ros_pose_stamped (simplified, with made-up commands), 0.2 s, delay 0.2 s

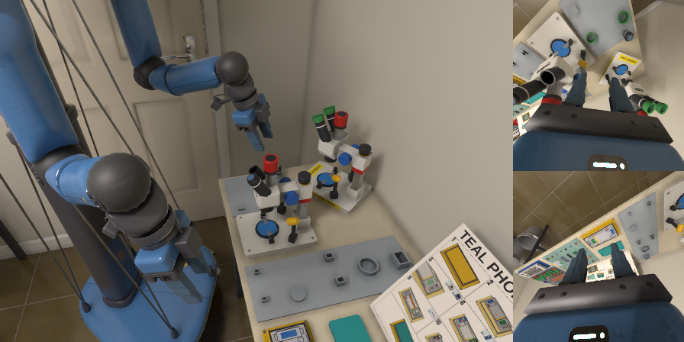R 396 -390 300, 32 0 -95, 0 100 0, 44. L 449 75 258, 30 10 -95, 34 92 21, 42. Base. Camera 543 -684 801, -11 75 -65, 99 14 -1
right_pose: {position: {x: 0.3958, y: -0.3905, z: 0.2996}, orientation: {x: 0.000, y: 0.987, z: -0.001, w: 0.162}}
right_gripper: {position: 0.0440}
left_pose: {position: {x: 0.4491, y: 0.0748, z: 0.2584}, orientation: {x: 0.186, y: 0.969, z: 0.080, w: 0.141}}
left_gripper: {position: 0.0423}
base: {forward: 0.0000, left: 0.0000, turn_left: 0.000}

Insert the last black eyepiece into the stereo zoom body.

right_pose: {position: {x: 0.3960, y: -0.3906, z: 0.2994}, orientation: {x: 0.000, y: 0.987, z: -0.002, w: 0.162}}
left_pose: {position: {x: 0.4651, y: 0.1506, z: 0.2041}, orientation: {x: 0.051, y: 0.996, z: 0.028, w: 0.067}}
base: {forward: -0.0001, left: 0.0000, turn_left: 0.000}
